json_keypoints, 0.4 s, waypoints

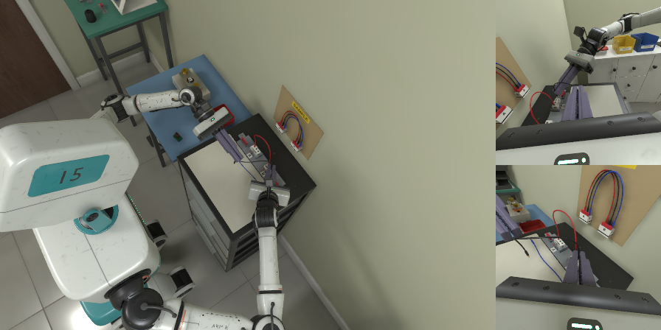R 604 -47 77, 60 62 -50, 72 -70 0, 5. L 507 28 143, 15 -91 -37, -99 -16 -1, 3. Base. Camera 191 -350 1128, 30 31 -90, 83 -56 8
{"right": {"points": [531.4, -120.9, 137.4, 595.1, -37.9, 77.3, 612.8, -55.2, 77.2]}, "left": {"points": [488.6, 138.1, 188.4, 495.7, 26.5, 143.3, 518.2, 30.2, 143.5]}, "base": [0.0, 0.0, 0.000]}

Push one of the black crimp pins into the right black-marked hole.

{"right": {"points": [543.8, -108.2, 133.2, 609.5, -27.1, 73.2, 623.8, -41.1, 73.2]}, "left": {"points": [490.4, 135.1, 162.5, 498.6, 17.9, 135.0, 524.4, 22.6, 134.9]}, "base": [-0.1, 0.0, 0.000]}
